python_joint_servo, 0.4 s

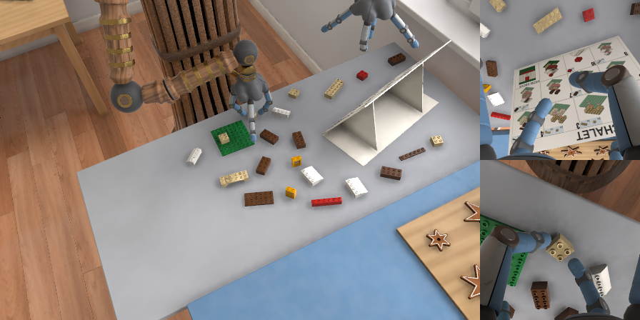R joints 45 31 -116 120 29 -103 15, 341 37 30, 0 0 -100, 40 92 0, 44, tips 0 -32 178, 146 0 158, 0 32 179, -145 0 158. L joints 86 77 -93 132 78 -97 -4, 475 411 294, 0 0 -100, -66 75 0, 44, tips 0 32 178, 143 0 160, 0 -32 179, -146 0 158. Torso joints 425. Base. Camera 1342 -357 1197, -56 18 -81, 42 90 -9
right.servo_j([0.781, 0.547, -2.018, 2.098, 0.502, -1.806, 0.267])
right.gripper.move(0.044)
right.move_thumb(0.000, -0.032, 0.178)
right.move_index(0.146, 0.000, 0.158)
right.move_middle(0.000, 0.032, 0.179)
right.move_ring(-0.145, 0.000, 0.158)
left.servo_j([1.499, 1.342, -1.619, 2.297, 1.358, -1.685, -0.062])
left.gripper.move(0.044)
left.move_thumb(0.000, 0.032, 0.178)
left.move_index(0.143, 0.000, 0.160)
left.move_middle(0.000, -0.032, 0.179)
left.move_ring(-0.146, 0.000, 0.158)
torso.move(0.425)
base.move(0.000, 0.000, 0.000)

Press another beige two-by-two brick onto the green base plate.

right.servo_j([0.786, 0.549, -2.028, 2.087, 0.499, -1.790, 0.265])
right.gripper.move(0.043)
right.move_thumb(0.000, -0.031, 0.178)
right.move_middle(0.000, 0.031, 0.179)
right.move_ring(-0.146, 0.000, 0.157)
left.move_index(0.147, 0.000, 0.157)
left.move_ring(-0.146, 0.000, 0.157)
